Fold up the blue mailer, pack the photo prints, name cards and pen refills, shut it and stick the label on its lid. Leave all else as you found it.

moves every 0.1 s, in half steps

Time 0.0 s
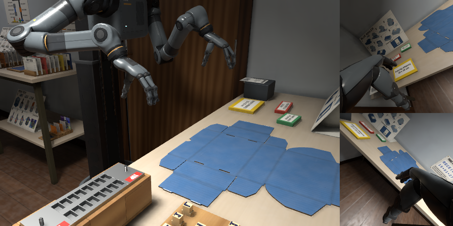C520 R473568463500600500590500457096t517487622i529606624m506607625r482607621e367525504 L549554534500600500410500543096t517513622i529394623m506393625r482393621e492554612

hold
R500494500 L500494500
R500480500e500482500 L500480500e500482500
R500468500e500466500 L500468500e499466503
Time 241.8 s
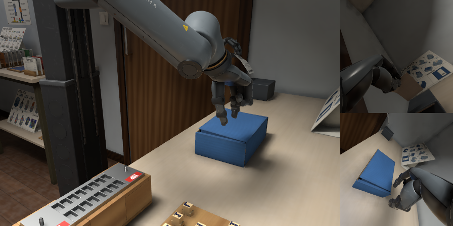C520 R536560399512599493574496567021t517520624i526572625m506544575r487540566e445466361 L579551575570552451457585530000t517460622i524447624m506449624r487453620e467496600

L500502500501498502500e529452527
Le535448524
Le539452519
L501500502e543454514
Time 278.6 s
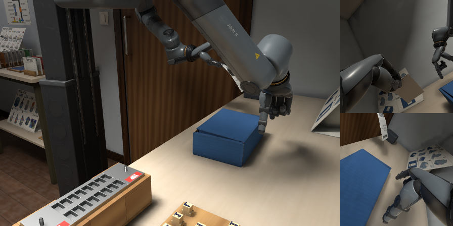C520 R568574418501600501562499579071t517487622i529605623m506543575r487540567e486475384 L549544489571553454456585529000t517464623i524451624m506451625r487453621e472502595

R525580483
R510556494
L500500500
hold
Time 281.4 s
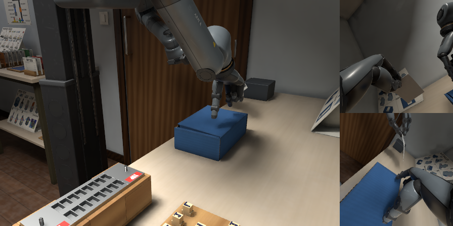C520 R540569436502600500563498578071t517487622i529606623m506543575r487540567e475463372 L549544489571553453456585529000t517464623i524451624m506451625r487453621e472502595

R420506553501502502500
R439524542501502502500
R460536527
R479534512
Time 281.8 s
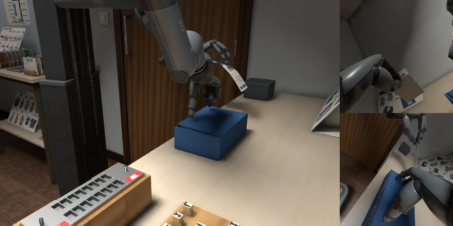C520 R524573447501600501564499577071t517487622i529606623m506543575r487540567e477464373 L549544489571553453456585529000t517464623i524451624m506451625r487453621e472502595

R493526504
R498522501
R498520501t499500500
hold
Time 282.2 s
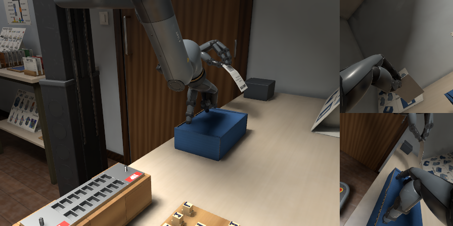C520 R523578448501600501564499577072t517487622i529606623m506543575r487540567e476468374 L549544489571553454456585529000t517464623i524451624m506451625r487453621e472502595

hold
Rt500501500i500499500
hold
R497494495t500505502i499491502 L497502488
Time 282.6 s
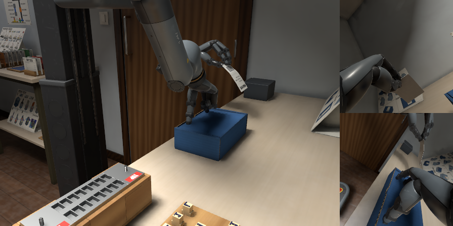C520 R523578448501600501564499577072t517486621i529606623m506543575r487540567e476468374 L549544489571553454456585529000t517464623i524451624m506451625r487453621e472502595

R492464482t500510502i499485502 L485508451500502500500
R489440465500502500500t500514502i498484501 L473512416e502554451
R491442448498504497500t500515501i499488500 L467512403e502560439
R492460433497508495500t500512500i499489500 L466514402
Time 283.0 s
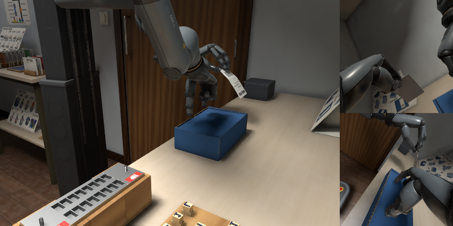C520 R521568441502600500565499576048t517501624i527588625m506543575r487540567e471459369 L544547474571552453456585529000t517464623i524451624m506451625r487453621e472512585

R496474424496510493500t500511500i499488500 L463514404500502500500
R497482419494510494500t500513500i499488500 L456514408
R499488415494510494500t500511500i499489500 L452516412
R499490415496512493500t500509500i500495500 L447516415
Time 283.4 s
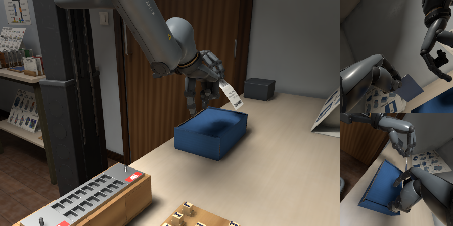C520 R521564423507600496571498571026t517516624i526573625m506543575r487540567e456455363 L535550454571552453457585529000t517464623i524451624m506451625r487453621e469522570

R498492413493512492500t500507500i500496500 L442516416e489528433
R498492425493512492500t500498499i500496499 L449514428e492520442
R498496457t500499500i500499500 L472508459e495510468
Rt500503500
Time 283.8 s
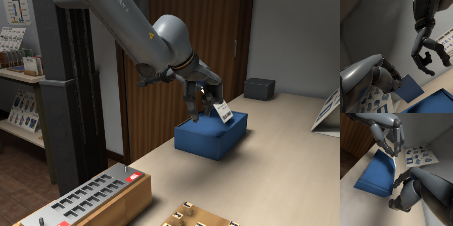C520 R520562408511599492576496565021t517518623i525568625m506543575r487540567e444456360 L525552439571552453457585529000t517464623i524451624m506451625r487453621e467527558

Rt500505500i500497500m500500499
R502500503t500501500i500499500m500501500
Rt500502500i500501500
Ri500502500
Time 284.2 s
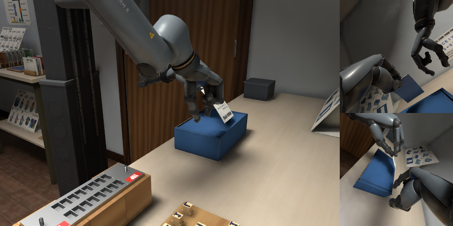C520 R521562408511599492576497565018t517522624i525567625m506544575r487540567e444456360 L525552439571552452457585529000t517464623i524451624m506451625r487453621e467527558

L499502498501502502500
L499512498501504502500
L500520500500504500500
L500520500
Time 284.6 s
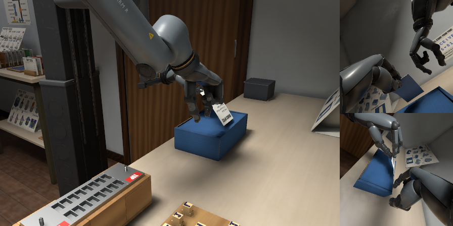C520 R521562408511599492576497565017t517523624i526569625m506544575r487540567e444456360 L525554439569553451457585530000t517464623i524451624m506451625r487453621e468527558

L498518501500502500500
R500500500 L490520506
R509502511 L482526513
R533510546 L478530515
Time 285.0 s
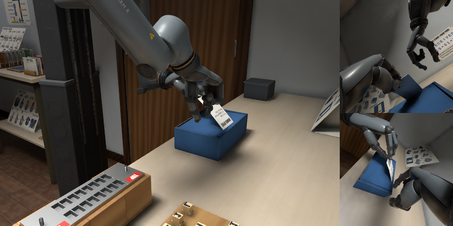C520 R521563409511599492576497565017t517523624i526569625m506544575r487540567e445456360 L523559440569553450457585531000t517464623i524451624m506451625r487453621e468527559

R556516576e615496528 L483532514
R567518588e628496542 L486534512
R565522580e614504550 L490536510
R548534563 L489534509
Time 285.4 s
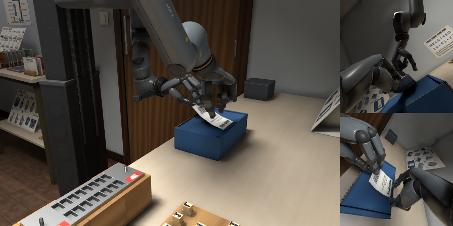C520 R534567426511599492576497565017t517523624i526569625m506544575r487540567e469457368 L520566442569553450457585531000t517464623i524451624m506451625r487453621e468527559

R527544540 L490528506
R509550520 L494516501
R501544506
R500526500
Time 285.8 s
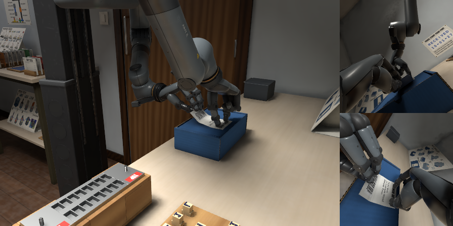C520 R538576432511599492576497565018t517523624i526569625m506544575r487540567e476465373 L518570443569553450457585531000t517464623i524451624m506451625r487453621e468527558

R498516497 L500500500
R498516497
hold
hold
